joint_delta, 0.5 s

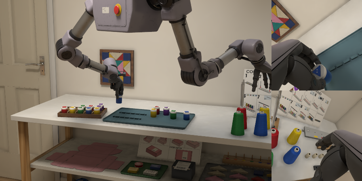R joints 18 0 95 0 -76 0, 576 -268 262, 0 0 -100, 100 0 0, 96, tips 15 -12 123, 26 105 124, 5 106 125, -16 106 122, -40 102 103. L joints -30 38 98 -1 -43 65, 316 526 123, 0 0 -100, -79 -61 0, 30, tips 15 -24 124, 23 -70 126, 5 -69 125, -12 -42 56, -28 -40 51. Torso joints 738. Base. Camera -960 -1298 610, 60 78 -20, 79 -61 0

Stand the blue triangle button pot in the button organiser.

R500500500499500500500 L488545458488423722486t501489498i500506499m500504499r500500500l500501501 B500500500
